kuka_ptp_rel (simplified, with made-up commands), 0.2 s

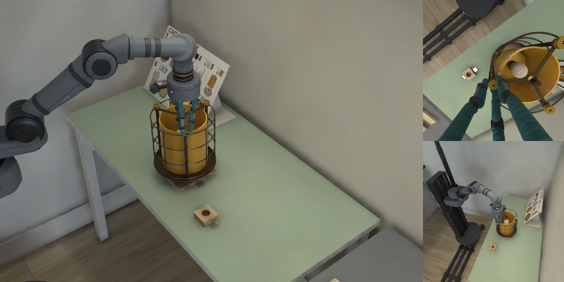R joints 18 3 48 51 -29 98 -60, 651 -208 271, 0 1 -100, -16 99 1, 24. Torso joints 783. Base. Camera -99 -1360 1333, 46 62 -63, 80 -60 -1

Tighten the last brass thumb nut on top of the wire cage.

PTP_REL {A1 -3.29, A2 4.52, A3 -0.24, A4 0.49, A5 0.54, A6 -0.59, A7 24.53}
GRIP(14.2)
